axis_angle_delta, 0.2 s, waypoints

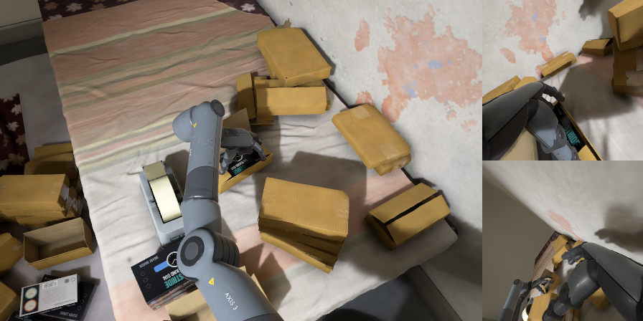R 520 -58 318, -16 98 -9, 96 14 -23, 96, tips 17 -13 122, 29 106 124, 6 107 125, -18 107 121. L 608 494 68, -2 -21 -98, -70 70 -14, 77, tips 15 25 117, 28 -98 125, 6 -40 65, -18 -107 121. Camera 43 317 908, 55 18 -82, 34 -94 1

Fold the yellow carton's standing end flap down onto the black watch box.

right position: 0.0 0.0 0.0; rotation: 0.53 -0.26 0.81 0.1
left position: -0.2 0.0 -1.1; rotation: -0.62 0.70 -0.37 4.1; gripper: 7.8; thumb: 0.0 0.2 -0.1; index: 0.0 0.0 0.0; middle: 0.0 0.1 0.1
